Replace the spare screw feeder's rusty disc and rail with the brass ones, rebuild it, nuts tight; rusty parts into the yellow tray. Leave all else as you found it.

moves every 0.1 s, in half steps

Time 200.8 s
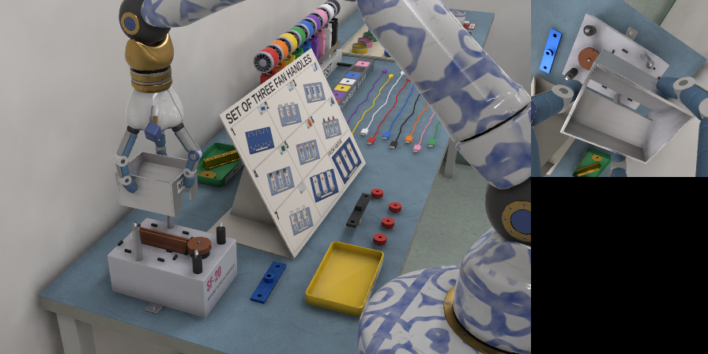C529 R454620468500600500408500538085t500451646i545524647m455525646e520532432

R548464467
R555472461
R563482454m525492496
R573490448
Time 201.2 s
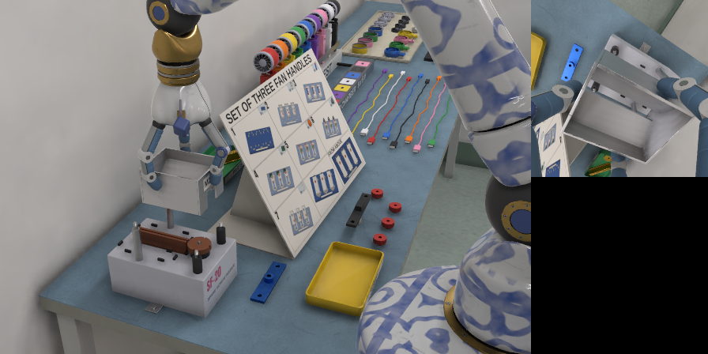C529 R466615460499600500408499538085t500451646i545524647m455525647e530522426

R578494444
R579498445t500511499i474492495
R572506450
R563514454
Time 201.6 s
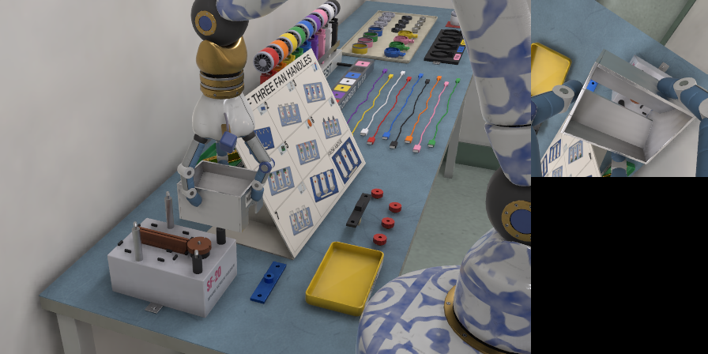C529 R482616449499600501408499538085t500451646i545525647m455525647e542513417

R555524461
R547534468i474493495m525493496
R539546473
R530554478
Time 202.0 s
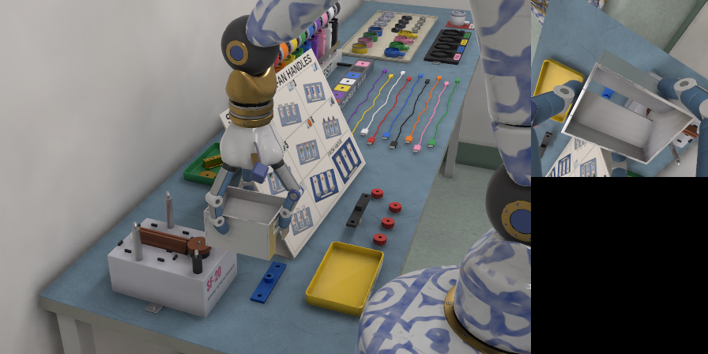C529 R490623443500600500408500538085t500452646i545525647m455526647e547511414

R522564485
R515574490
R507590495
R504600497
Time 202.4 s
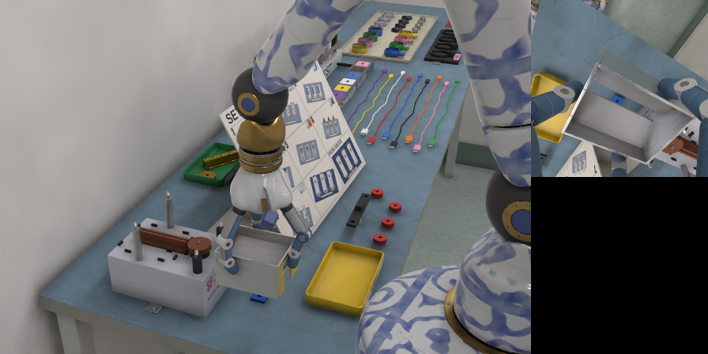C529 R493642441500600500408500538085t500452646i545526647m455526647e540514418

R501604498t500509499i475493496m525493496
R501600498
R501582498
R502558501t500508499i474493495m526493496
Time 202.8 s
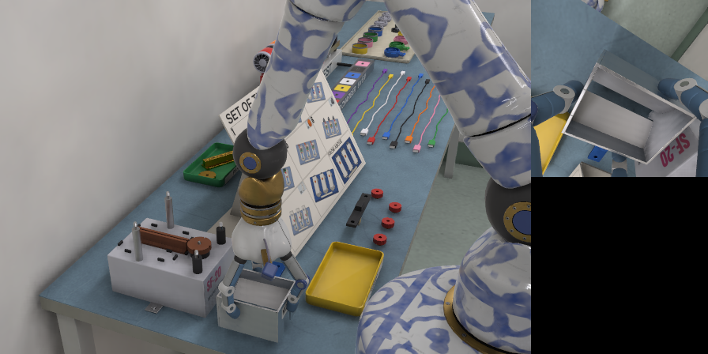C529 R493661441501600500408500539085t500452646i545526647m455526647e526525426

R502536501
R500522500
hold
Rm526494496
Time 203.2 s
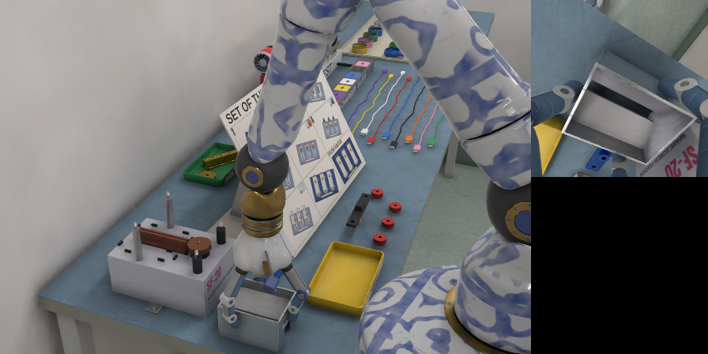C529 R493665441500600501408500539085t500452646i545526646m455526647e522528428

hold
Ri474494496
R500504500t500506500i482493498m518493498
R500502500498500499500t500502500i493498500m507498500
R500500500t500499500i501500500m499500500
Rt500499500i501501500m499501500
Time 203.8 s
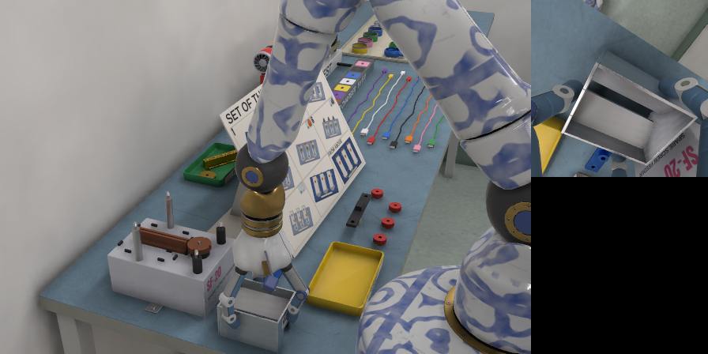C529 R493665441500600500408500538087t500451647i545526647m454526647e523528428

R500498500t500498500i501501500m499501500
R500488500t500497500i501502500m499502500
R500476500t500493500i504503500m496503500
R500468500t500492500i506505500m494504500
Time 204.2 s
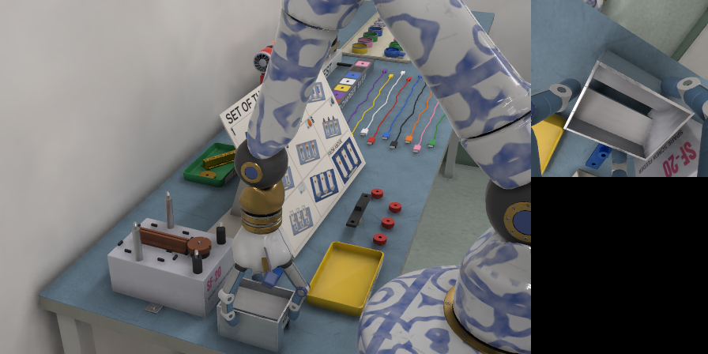C529 R493663441500600500408500539093t500447647i548527647m452528647e524526427

R500466500i504503500m495503500
R500476500i501501500m499501500
R502490501m501499500
hold
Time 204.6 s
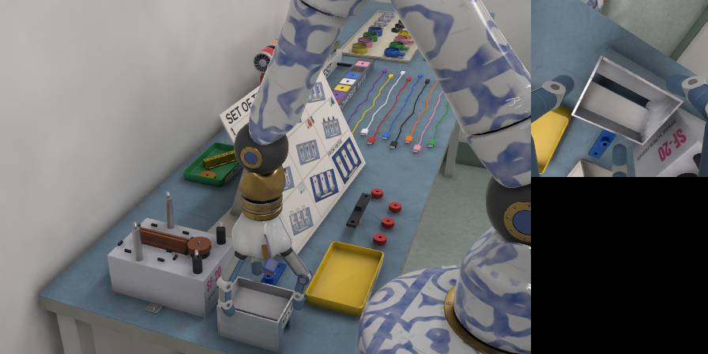C529 R493658441500600500408500538103t500442647i551530647m448530647e527523426

hold
R499476502t500503500i498498500m502499500
R496454503t500509500i493496500m507496500
R493444505t500511500i490494500m510494500
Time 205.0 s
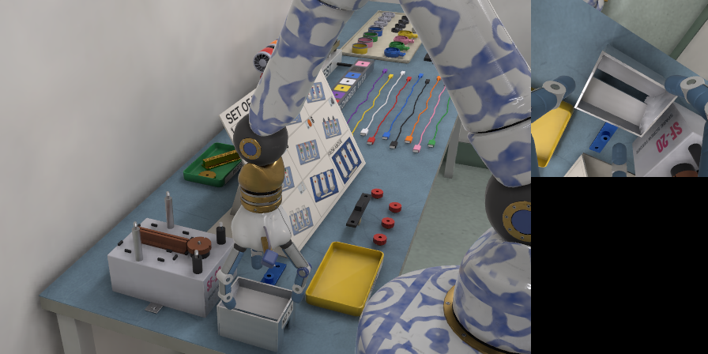C529 R493653441500600500408500538097t500445647i549529647m450529647e531521424

R488448509t500509500i490494500m510494500
R483454516t500505500i490494500m510494500
R481458519t500504500i490494500m510494500
R476464523t500509500i490494500m511494500
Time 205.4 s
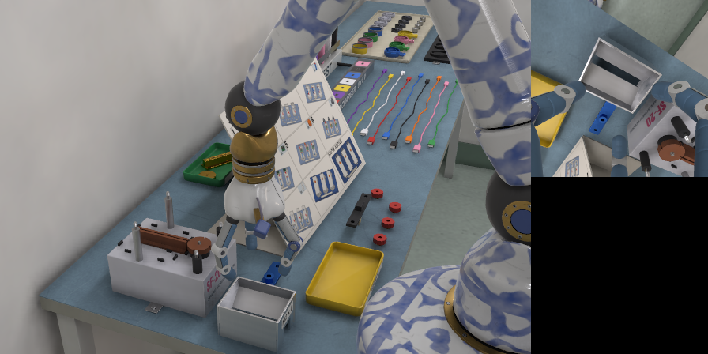C529 R490643444500600500408500538073t500454647i537522647m462522647e536517422

R471472525t500512500i490494500m510494500
R466480529t500512500i496497500m505498500
R464486533t500505500i496498500m504498500
R459492539
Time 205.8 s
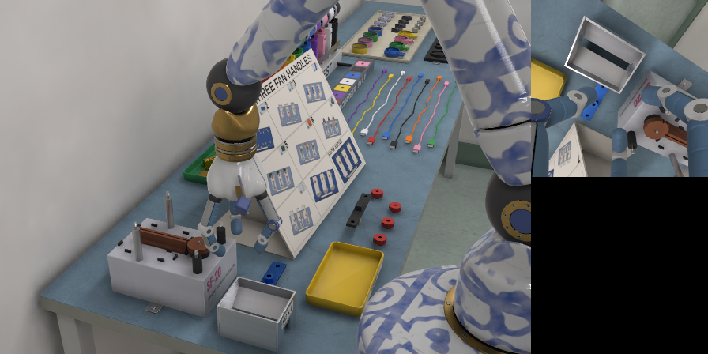C529 R483638449500600500408500538052t500466647i530517647m471517647e534519424

R451498544t500504499i492496498m508495498
R447504549t500502500i499500500m501499500
R448510547t500507499i493496498m507496498
R455516542t500500501i503501501m497502501
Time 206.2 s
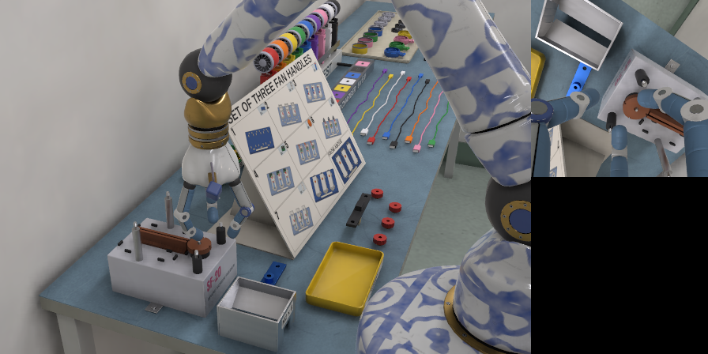C529 R473639459500600499408501538043t500469646i525515646m475514646e528525430

R464520533502500501500
R477526522t500497500i504502501
R484528512
R493518505
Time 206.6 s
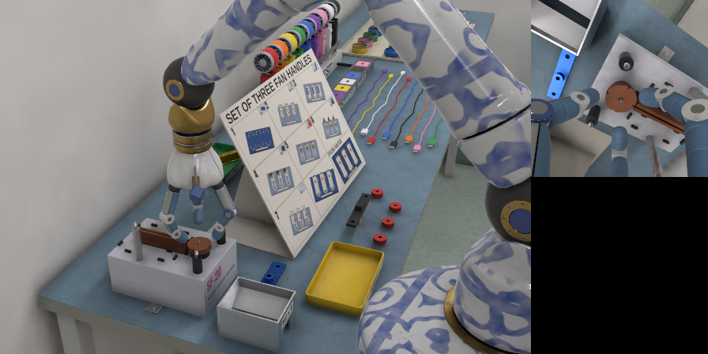C529 R467644464500600500408501538047t500468646i527515647m473516647e522531434

hold
R502500501
hold
R500500500
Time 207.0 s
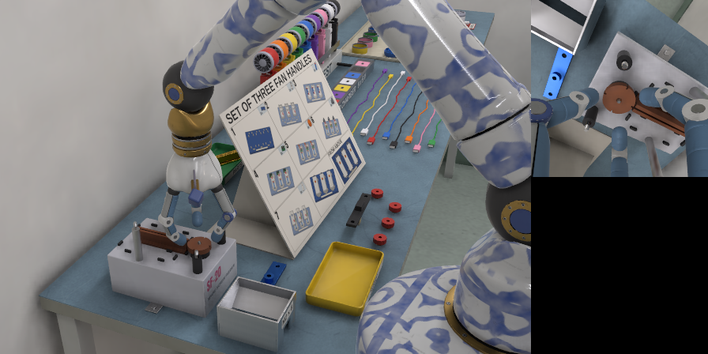C529 R467645464500600500408500538048t500468646i528516647m472516647e522532434

hold
R500506500
R499520502
R501530503
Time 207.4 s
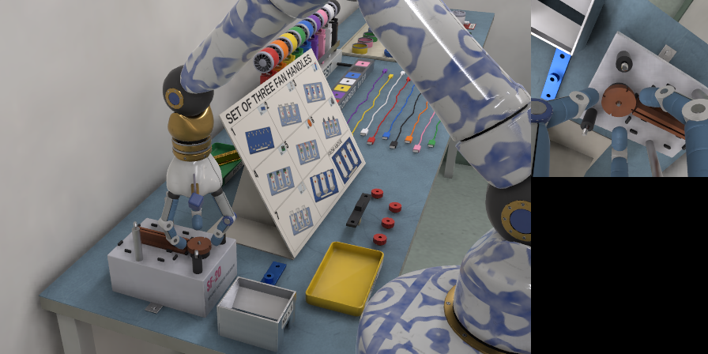C529 R467648465500600500408500538048t500468646i528516647m472516647e521533434

R500530500
R501520498
hold
hold
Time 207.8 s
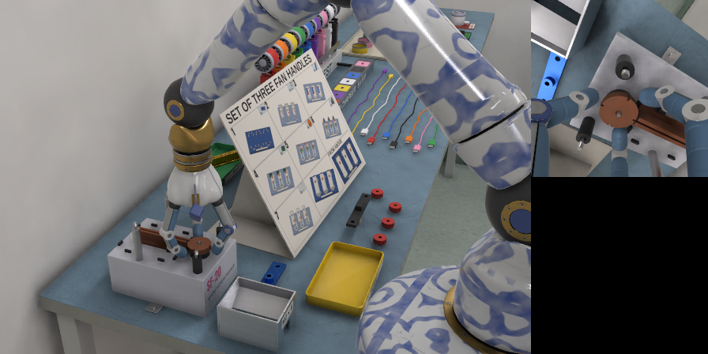C529 R467651464500600500408500538048t500468646i528516647m472516647e519535435

hold
Rt500504500i496498500m505497500
hold
Rt500504500i496498500
Rt500504500i496498500m505497500
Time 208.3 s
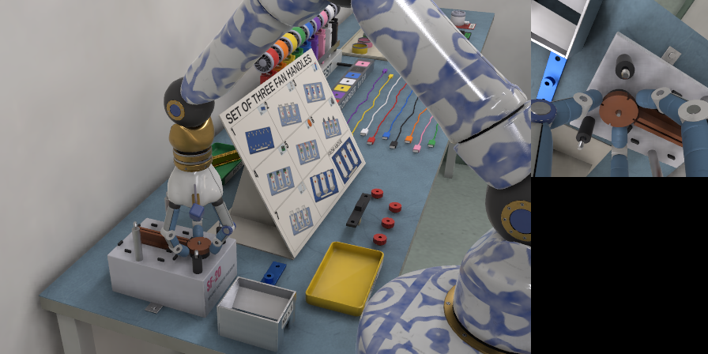C529 R467651464500600500408500538040t500472646i524514647m476514647e520535435

Rt500504501i496498500m501500500
Rt500499500i496498500
R500500500t500501499i498499499m504498498
Rt500505498i494496498m509494497
Ri496497498m508495497
Ri494497497m508495497
Rt500505498
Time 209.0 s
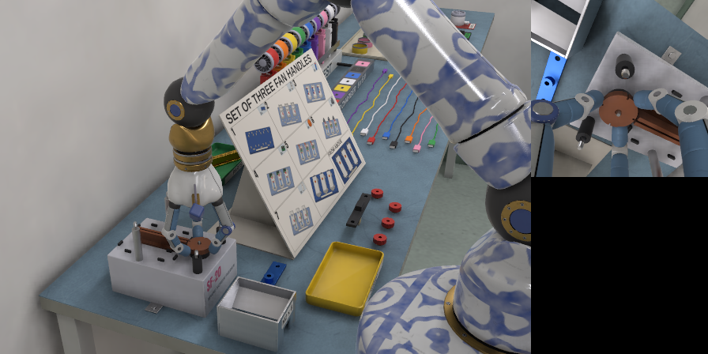C529 R467651464500600500408500538036t500473646i522512647m478513647e519535435

hold
Rm507494497
hold
R500496500
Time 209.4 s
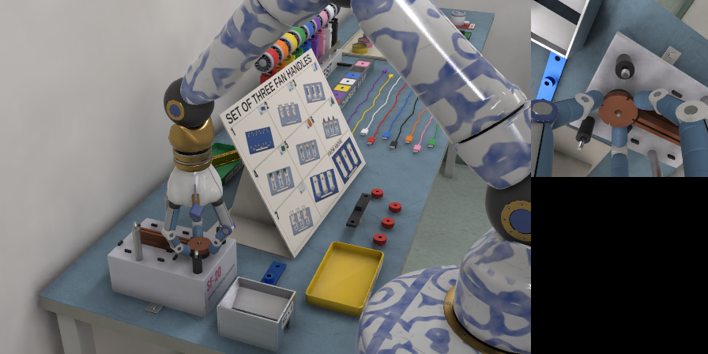C529 R467651464500600500408500538036t500473646i521512646m478513647e519535435

R500484500
R502470501
R506460501500498500500
R514456503500496500500
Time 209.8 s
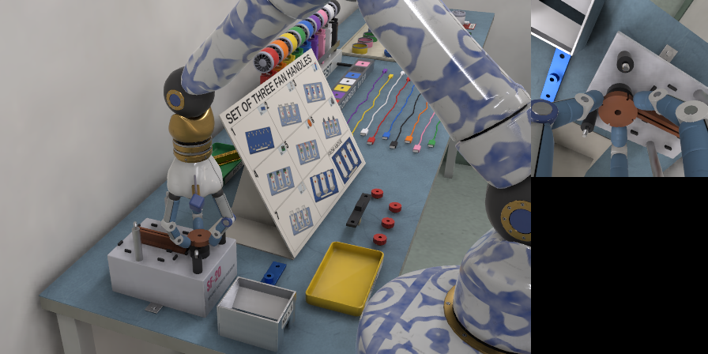C529 R467646465500600500407500538036t500473646i521512646m477513647e522532434

R528458508500492500500t500506498m508495497
R546464511500490500500t500507498i494496498m509494496
R568474516500488500500t500508498i493495498m510493496
R584482520498486499500i492495497
